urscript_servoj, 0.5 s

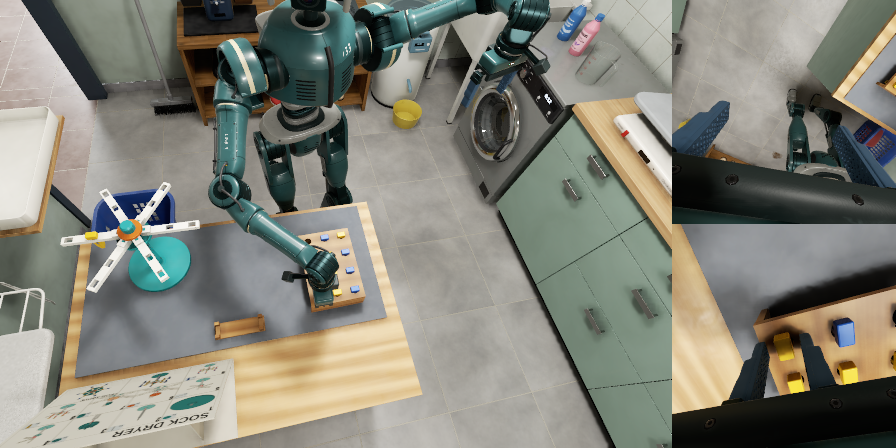R joints 65 29 -65 60 -114 89 134, 585 -251 87, 0 0 -100, -95 32 0, 34. L joints 139 53 -110 92 120 -109 39, 415 302 463, 0 0 -100, 0 -100 0, 110. Torso joints 480. Base. Camera 847 -429 1070, -39 29 -87, 49 87 7
servoj([1.1420, 0.5145, -1.1367, 1.0430, -1.9907, 1.5591, 2.3461]) # right
rq_move(177) # right
servoj([2.4271, 0.9267, -1.9140, 1.6131, 2.0891, -1.9064, 0.6863]) # left
rq_move(0) # left
set_torso([0.480])
set_base([0.000, 0.000, 0.0000])

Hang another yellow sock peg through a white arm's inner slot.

servoj([1.1380, 0.5122, -1.1386, 1.0382, -1.9932, 1.5522, 2.3442]) # right
rq_move(255) # right
